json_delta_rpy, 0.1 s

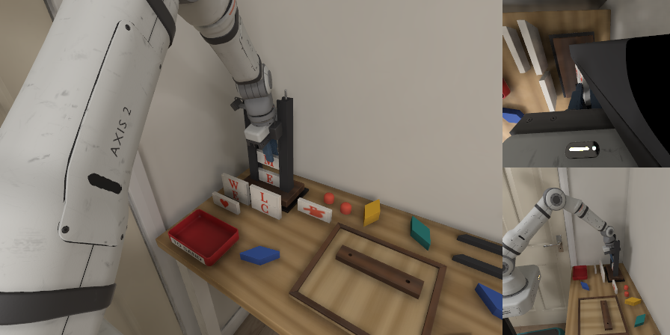R 693 163 131, 24 -2 -97, 97 -10 24, 12. Base. Camera 113 -180 526, 68 49 -54, 54 -84 -8

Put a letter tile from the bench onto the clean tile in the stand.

{"arm": {"position": {"x": 0.0, "y": 0.0, "z": -3.8}, "grip": 0.00}}
